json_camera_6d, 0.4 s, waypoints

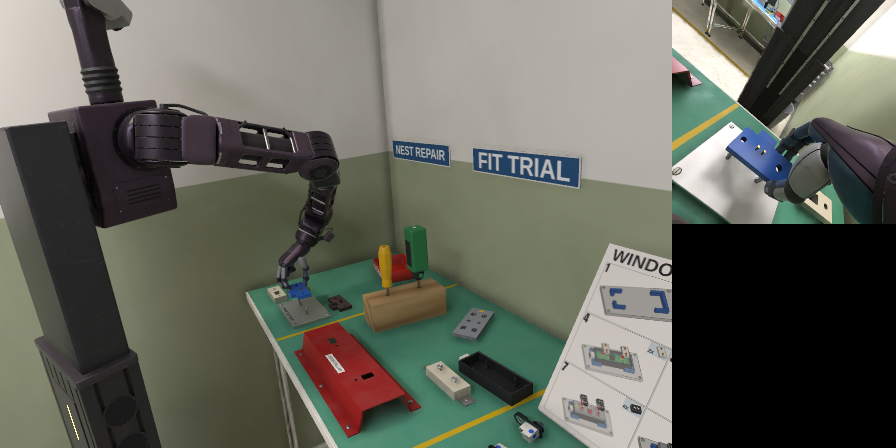R -108 164 1190, 12 96 24, -91 21 -35, 31, tips 12 15 105, 20 59 106, 5 58 105, -8 36 47, -18 35 43. Base. Camera 549, -11 -95 -28
{"arm": {"position": [-0.108, 0.164, 1.190], "rotation": [0.392, 0.177, -0.903, -0.912, 0.208, -0.355], "gripper": 0.031, "thumb": [0.012, 0.015, 0.105], "index": [0.020, 0.059, 0.106], "middle": [0.005, 0.058, 0.105], "ring": [-0.008, 0.036, 0.047], "little": [-0.018, 0.035, 0.043]}, "base": [0.000, 0.000, 0.000]}

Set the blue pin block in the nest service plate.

{"arm": {"position": [-0.105, 0.175, 1.193], "rotation": [0.392, 0.177, -0.903, -0.911, 0.209, -0.355], "gripper": 0.016, "thumb": [0.014, 0.033, 0.101], "index": [0.019, 0.049, 0.104], "middle": [0.005, 0.049, 0.102], "ring": [-0.009, 0.036, 0.046], "little": [-0.018, 0.035, 0.043]}, "base": [0.000, 0.000, 0.000]}
